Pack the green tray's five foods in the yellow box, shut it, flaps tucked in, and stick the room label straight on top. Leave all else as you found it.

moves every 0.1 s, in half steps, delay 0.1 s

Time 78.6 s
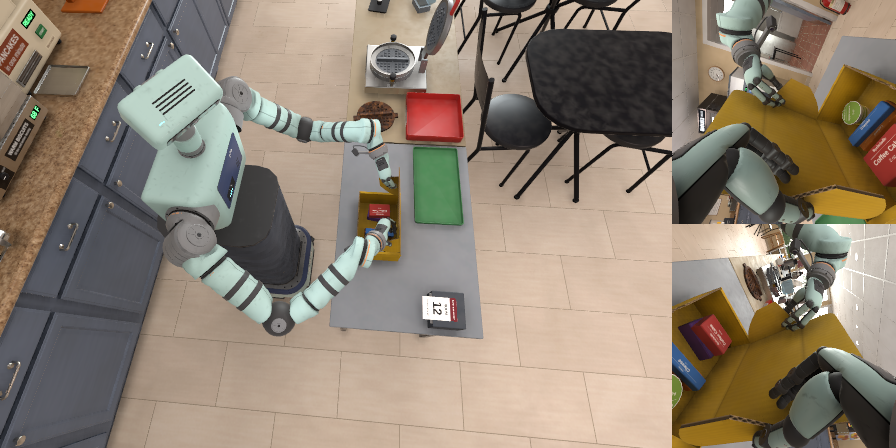C568 R538738339551586506528477593027t510503604i518543606m504542605e454716271 L542738383549586485490523597026t511495604i518457606m504456605e464737444

Rt503516500i499495496m500497498 L497500501t502482498i500505496m500503498
R497498501t503517499i500495499m500494499 Lt502485499i500503498
Rt502515498i500494499m500493499 L497498501t502486498i499505499m500505499
Rt502513498i500493498 L497496501i499505500
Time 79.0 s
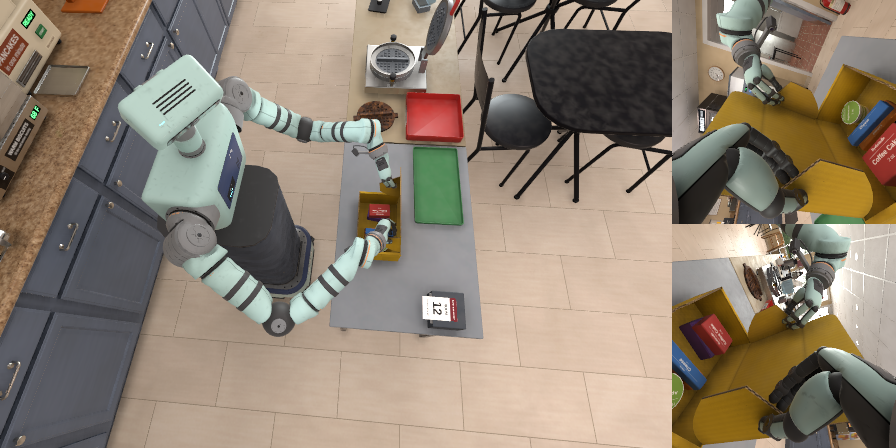C568 R538739338551586506528477593009t512515604i517537603m504537603e453716270 L542739383549586485490523597010t512483604i517462602m504458603e463737444

Rt502512498i499493497 Lt502489498i499505500m500505500
Rt502510498i499496499m501499500 Lt502490498i500505499m500504500
Rt502512498i499498499 Lt502490498i500505498m500505500
Lt502488498
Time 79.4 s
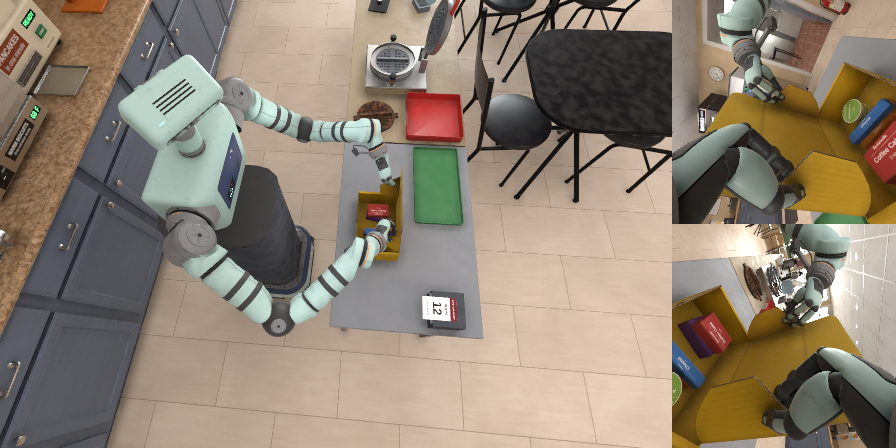C568 R538739338551586506528477593000t512520604i517533602m504533603e453716270 L542739384549586485490523597001t512478603i517466602m503464603e463737444

Ri500498499 Lt502487498
R497498501 Lt502487497
hold
R490500502498498499500 L491500500501500498500
R472504507497496497500 L474506499502502496500
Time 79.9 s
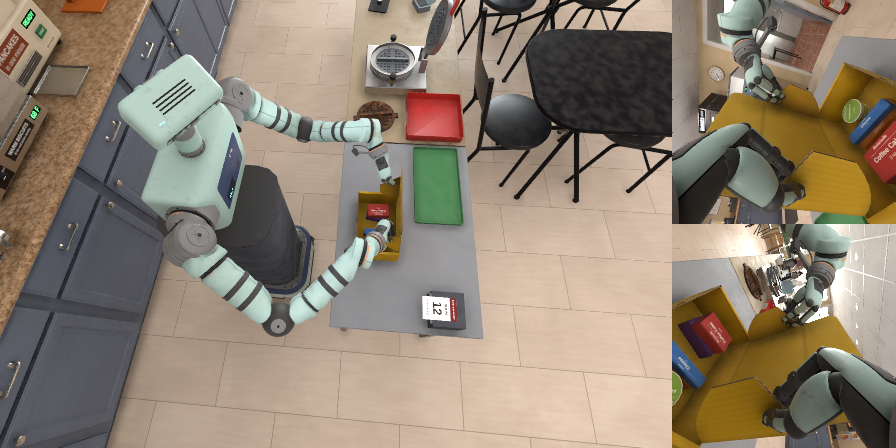C568 R538739338551586506528477593000t511520604i518532602m505533603e453716270 L542738384549586485490523597000t512478604i518467602m503465604e463737444

R456514510496494489500 L454514499501504489500m501502499
R443526509492492479500 L442526502502508477500
R437540508488490468500 L437540504505510465500e413554506
R439552507487488461500 L438552504508512460500e400554502
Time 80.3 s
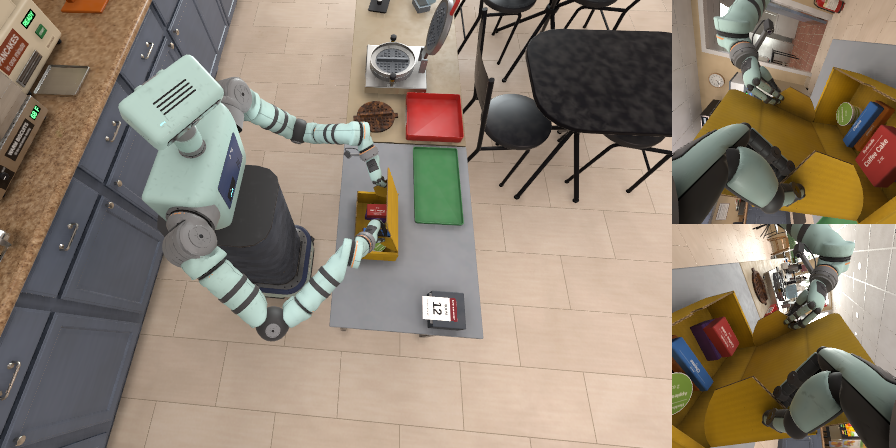C568 R530742339558581505523478595000t511520604i518532602m504533603e447721267 L534742384557581484494523597000t512478604i518466602m504466603e455743447

R445562505486488458500 L445562505509512458500
R453570502484488459500 L453570507509512458500t503487497i498505497
R462570502485488462500 L462572506508510460500
R473564501487492467500 L473564505507508466500
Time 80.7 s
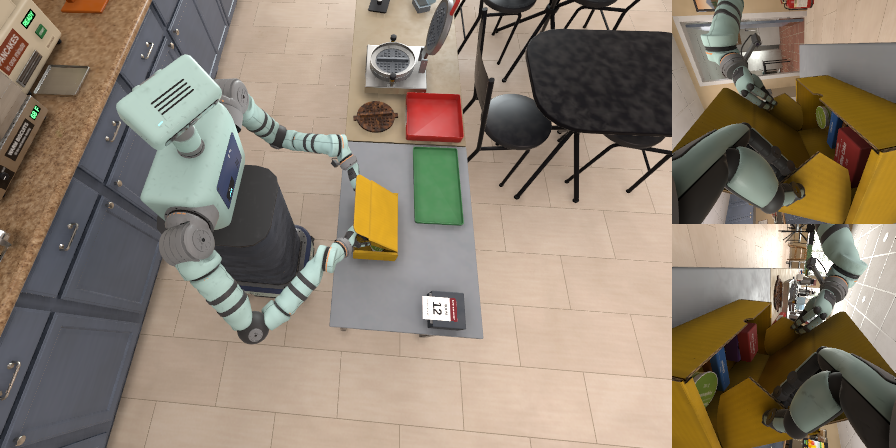C568 R519754340579561503509484598000t511520604i518532602m504533603e431733266 L523754385578561483509517598000t512478604i518466603m504466603e433753449

R482548501489494477500 L483548503506506477500e461506508
R490524502t503512497 L490524502
L496508500502502496500
R497500501498500499500
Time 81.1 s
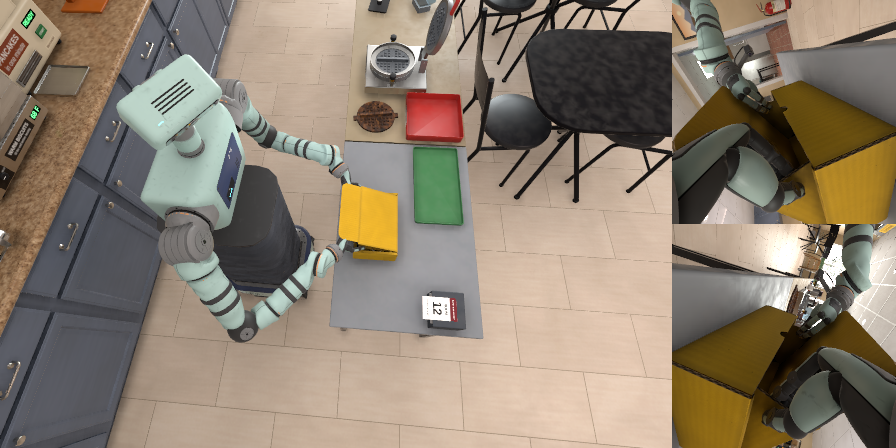C568 R516764340588547503502490599000t512520604i518533602m504533603e423738268 L520764386587547482515511598000t512477604i516465603m504466603e423755451

Ri498497498
hold
R499498502500500500500 Le510494516
Le533476557
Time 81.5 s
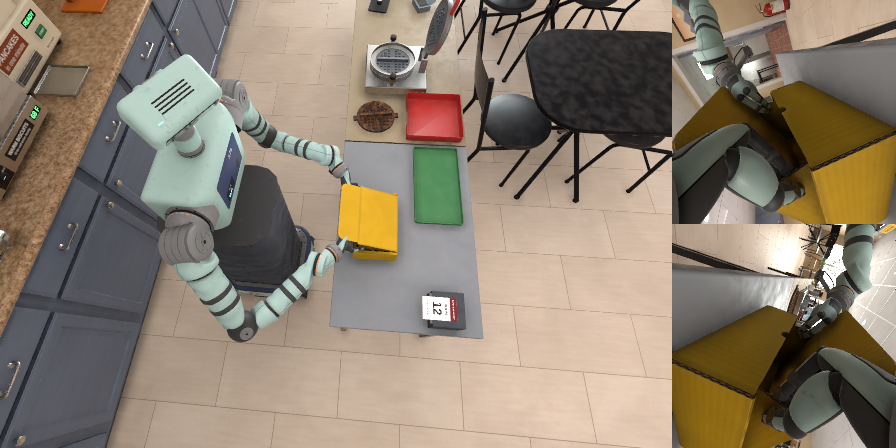C568 R515764340588547503502490600000t512520604i518533602m504533603e423738268 L520764386587546482515510598000t512477604i516465603m504466603e423755451

Le553458584
Le559448582
Le558446569
Le554448554
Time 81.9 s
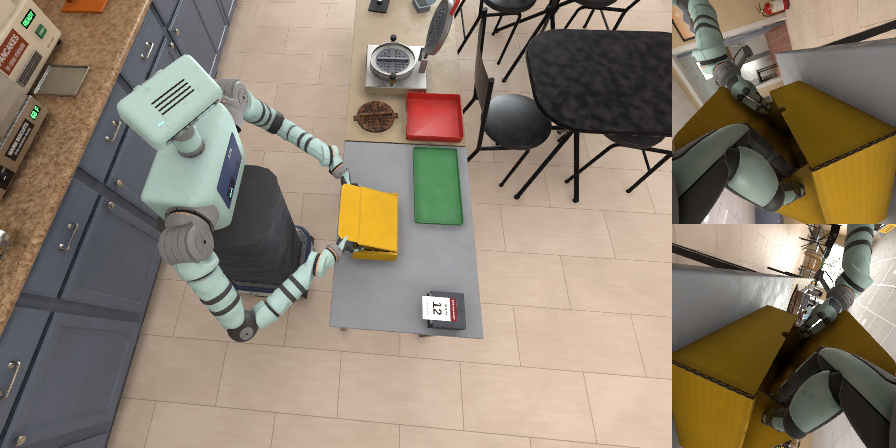C568 R515764340588547503502490599000t512520604i518532602m504533603e423739268 L520764386587546482515510598000t513477604i516465603m504466603e432747465

Le550450541
Le545454532
Le542458524
Le537460519
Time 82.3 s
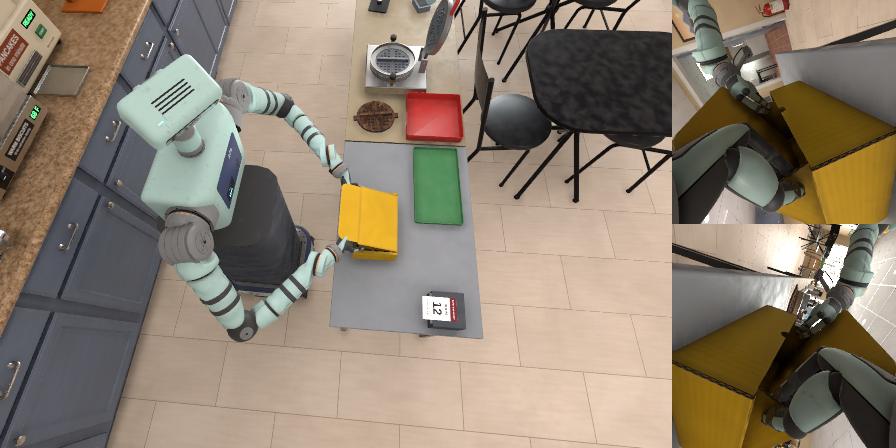C568 R515764340588547503502490599000t513520604i518532602m504533603e423738268 L520764386587546482515510598000t512477604i516465603m504466603e442737475

Le535462514
Le536464512
Le535464510
Le534464507
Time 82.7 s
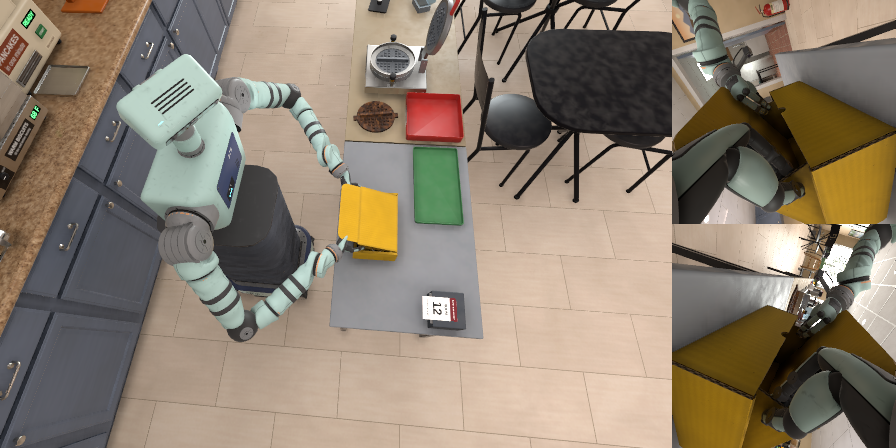C568 R515764340588547503502490599000t513520604i518532602m504533603e423739268 L520764386587546482516510598000t512477604i516465603m504466603e450729479

Le535460505
Le539458502
R496498500t500507499i499499500 L496496500t501493498i500504498m500500499e532462502
R487498499t500501500i499500500 L490496502t500499500i500501500m500501500e514480502
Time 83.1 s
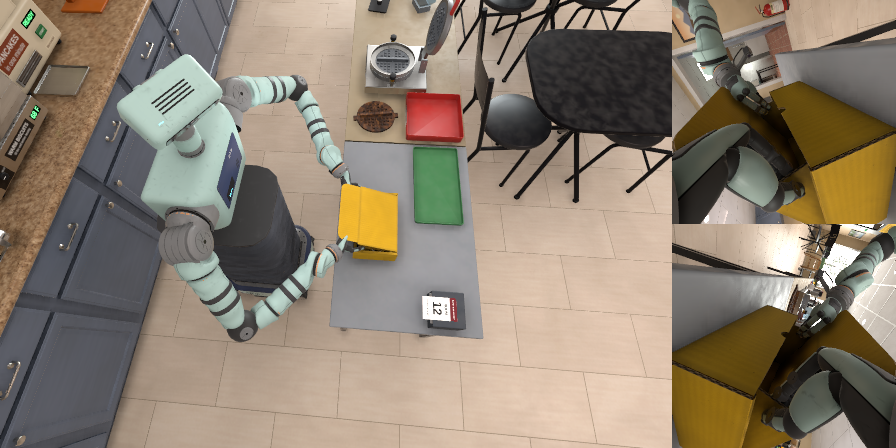C568 R515764340588547503502490599000t513520604i518532602m504533603e423739268 L520764386587546482516510598000t512477604i516465603m504466603e457720480

R485496495t500499500i500501500m500501500 L487496505t500501500i500499500m500499500
R491496491t501498500i501501500m500502500 L490496508t500501500i500498500m500499500
R496498489i502502501m501503500 L495494511t501501500i500497500m500497500
R496496489t501498500i502503502m501503501 L499494511t501502499i500496500m500497500
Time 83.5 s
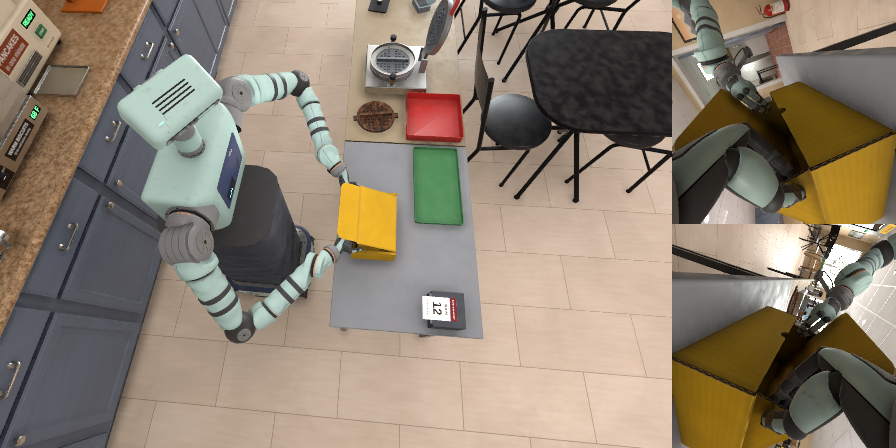C568 R513764339588547503502490600003t512518604i518533602m504534603e421738267 L518764388587546481516510598002t512479604i516464603m504465604e458718481

R495494491t500495500i503513503m501514502 L498494510t501506500i500487502m500489502
R490492493t500494500i502519503m501517502 L490492508t500507500i500482502m500479502
R479488497t500497500i500519501m499518501 L480486504t500504501i501483502m500482500
R469482501t500501500i499514500m498513500 L470482504t500500501i502489501m500487500
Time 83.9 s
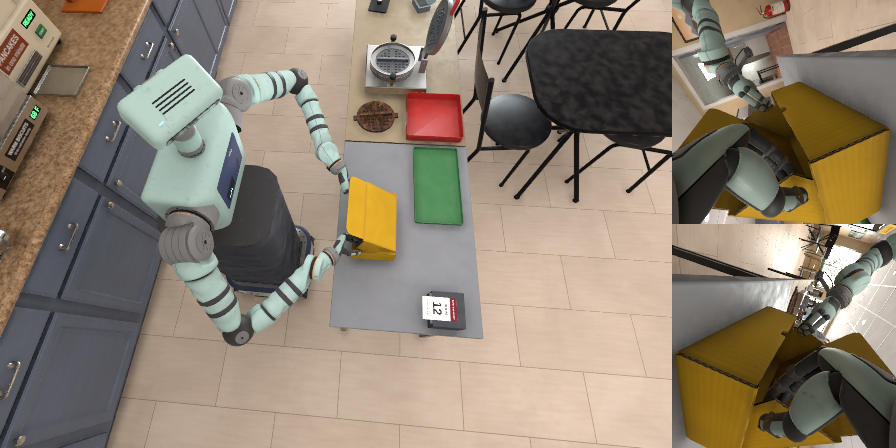C568 R512763337588547503502490600018t513514604i521544605m506545605e420737265 L517763390587546481516510598018t512484604i516453604m504454605e457717483

R462476500499502502500t500503500i497507500m498508500 L461476498498496504500t500497500
R460470492493506510500t500505500i498504500 L458464487497484512500t500495500m499498501
R468462479488512521500t500505500 L456452475496474522500
R487454461488518532500t500504500i499501500 L461444464492466532500
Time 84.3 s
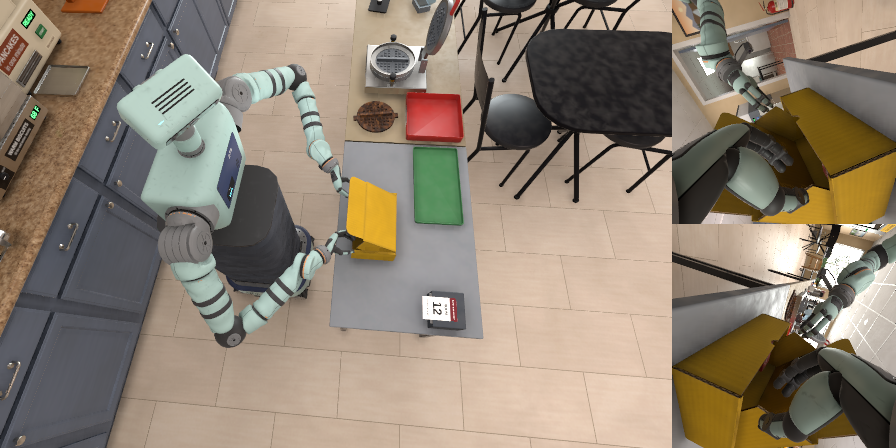C568 R505759336587550500505493600030t513516604i519558605m504558605e414738264 L509758389586549485510512599029t512483604i517442605m504441605e456714485

R513452444489520537500e545460475 L465438457486462535500i500499500e538514456
R542460433500512533500e556440464 L467438456481462535500
R565468431509506528500e560428462 L469438457477460531500
R583476439512502526500e566434477 L473440459472460527500
